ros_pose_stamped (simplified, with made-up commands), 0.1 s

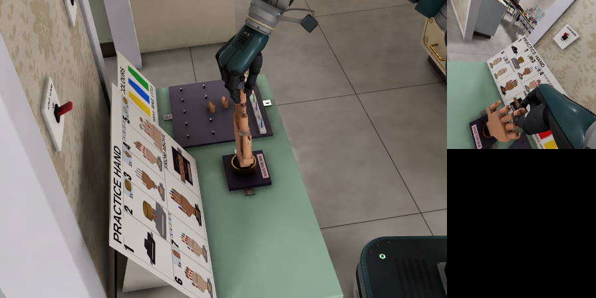R 555 38 233, 5 -1 -100, 72 70 3, 1, tips 17 36 124, 16 61 125, 6 45 63, -10 43 56, -22 42 51. Base. Camera 527 902 905, 6 -72 -69, -100 -3 -6
pose: {position: {x: 0.5546, y: 0.0382, z: 0.2327}, orientation: {x: 0.388, y: 0.921, z: 0.007, w: 0.025}}
gripper: {position: 0.0012}
thumb: {thumb_x: 0.0172, thumb_y: 0.0365, thumb_z: 0.1244}
index: {index_x: 0.0163, index_y: 0.0608, index_z: 0.1251}
middle: {middle_x: 0.0063, middle_y: 0.0446, middle_z: 0.0631}
ring: {ring_x: -0.0102, ring_y: 0.0428, ring_z: 0.0559}
little: {little_x: -0.0218, little_y: 0.0419, little_z: 0.0512}
base: {forward: 0.0000, left: 0.0000, turn_left: 0.000}

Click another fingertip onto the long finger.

pose: {position: {x: 0.5557, y: 0.0386, z: 0.2282}, orientation: {x: 0.388, y: 0.921, z: 0.006, w: 0.025}}
gripper: {position: 0.0005}
thumb: {thumb_x: 0.0201, thumb_y: 0.0646, thumb_z: 0.1121}
index: {index_x: 0.0207, index_y: 0.0329, index_z: 0.1121}
ring: {ring_x: -0.0105, ring_y: 0.0422, ring_z: 0.0564}
little: {little_x: -0.0211, little_y: 0.0410, little_z: 0.0518}
base: {forward: 0.0001, left: 0.0001, turn_left: 0.000}
